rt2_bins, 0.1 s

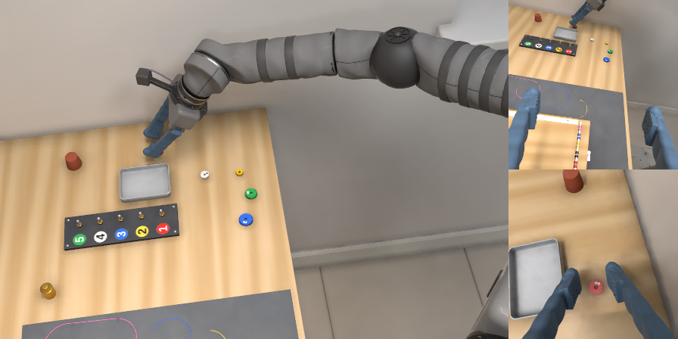R 803 -56 38, 44 35 -83, 62 -78 0, 32. L 367 318 261, 50 -66 -56, -77 -63 5, 124. Camera 115 507 1193, 34 -44 -83, -83 -56 -4

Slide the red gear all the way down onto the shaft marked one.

0 128 128 126 128 128 128 190 128 128 128 128 128 128 0
